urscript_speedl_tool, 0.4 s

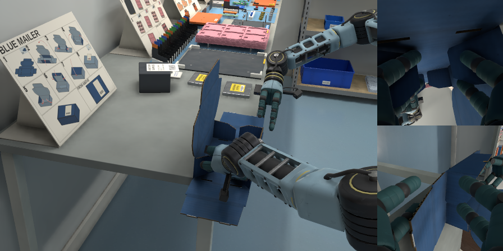R 252 549 1085, -24 50 -83, -14 -87 -48, 41, tips 19 -29 131, 19 28 131, -19 28 131, -19 -30 132. L 108 555 846, -7 62 78, -97 -23 9, 42, tips 19 30 131, 19 -29 131, -19 -29 131, -19 29 131. Base. Camera 592, 2 47 88, 100 -4 0

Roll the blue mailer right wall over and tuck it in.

speedl(in_tool([-0.130, 0.053, 0.023, 0.32, 0.01, 0.01]), a=5) # right
rq_move(163) # right
set_thumb([0.000, 0.000, 0.000]) # right
set_index([0.000, 0.000, 0.000]) # right
set_middle([0.000, 0.000, 0.000]) # right
set_ring([0.000, 0.003, -0.001]) # right
speedl(in_tool([0.002, -0.001, 0.002, 0.00, 0.00, 0.00]), a=5) # left
rq_move(110) # left
set_thumb([0.000, 0.000, 0.000]) # left
set_index([0.000, -0.002, -0.002]) # left
set_middle([0.000, 0.000, 0.000]) # left
set_ring([0.000, 0.001, 0.002]) # left
set_base([0.000, 0.000, 0.000])
